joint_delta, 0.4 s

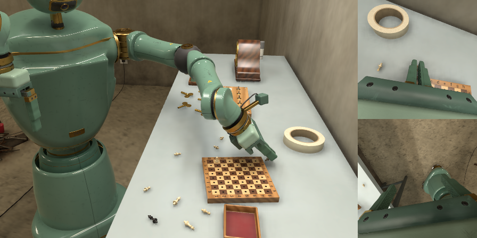R joints 139 51 -93 112 -110 125 -111, 486 -227 967, 0 0 -100, -77 -64 0, 110. L joints 111 17 -100 47 81 -98 120, 799 303 832, 42 57 -71, 80 -59 -1, 5. Torso joints 132. Camera 1190 -290 1283, -71 53 -46, 60 80 -1

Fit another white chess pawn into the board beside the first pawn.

R499500500500500499500500 L506500483522517490525502
